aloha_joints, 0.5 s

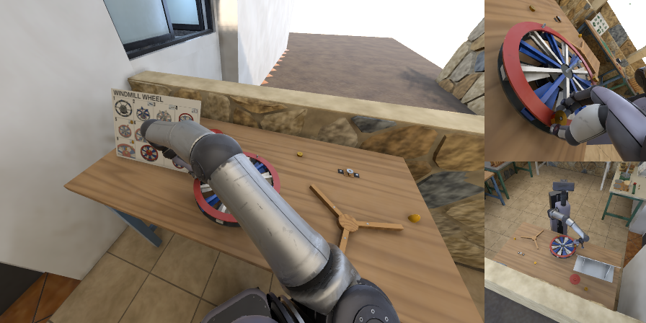R joints 118 -14 17 48 -22 -104 161, 525 -50 89, 1 0 -100, -72 -69 -1, 18, tips 11 23 104, 20 54 105, 5 54 105, -8 36 47. Torso joints 685. Base. Head -26 46. Camera 124 -34 539, 63 -30 -72, -43 -90 0
[2.058, -0.244, 0.299, 0.831, -0.386, -1.820, 2.805, 0.23, 0.011, 0.023, 0.104, 0.020, 0.054, 0.105, 0.005, 0.054, 0.105, -0.008, 0.036, 0.047, 0.685, 0.000, 0.000, 0.000, -0.448, 0.798]

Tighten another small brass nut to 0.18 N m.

[2.214, -0.263, 0.342, 1.109, -0.561, -1.582, 2.494, 0.39, 0.012, 0.017, 0.104, 0.020, 0.060, 0.105, 0.005, 0.060, 0.105, -0.008, 0.035, 0.051, 0.685, 0.000, 0.000, 0.000, -0.447, 0.798]
